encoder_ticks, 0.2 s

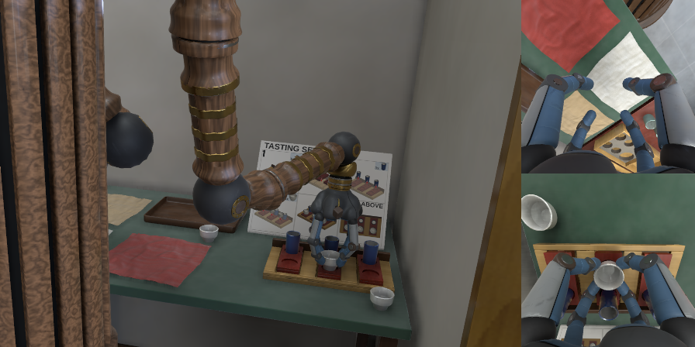R joints -19 14 41 91 -12 -106 -80, 575 -385 66, -10 -2 -99, 55 83 -7, 48, tips 0 -32 179, 33 0 179, 0 35 179, -33 0 179. L joints -73 41 110 129 -40 -107 -46, 448 301 199, 0 -1 -100, -98 -18 0, 79, tips 0 50 179, 49 0 179, 0 -49 179, -49 0 179. Torso joints 560. Base. Camera -587 -576 617, 91 31 -28, 34 -94 6
1837,2204,2511,3080,1907,843,1137,48,0,-32,179,33,0,179,0,35,179,-33,0,179,1219,2520,3300,3512,1592,830,1520,79,0,50,179,49,0,179,0,-49,179,-49,0,179,560,0,0,2048

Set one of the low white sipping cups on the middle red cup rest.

1839,2203,2511,3073,1908,851,1138,33,0,-24,175,21,1,174,1,22,174,-22,-1,174,1219,2520,3300,3512,1592,830,1521,79,0,50,179,49,0,179,0,-49,179,-49,0,179,560,0,0,2048
